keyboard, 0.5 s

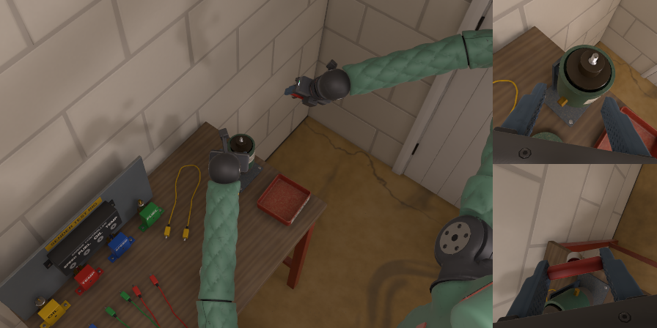R 170 1299 1046, -41 79 46, 87 48 -5, 55. L -27 1361 867, 8 72 69, 99 0 -12, 63. Camera 1584, 1 85 52, 100 -1 0

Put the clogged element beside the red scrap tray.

R> x10 L> d20 r18 w48 e2 x3
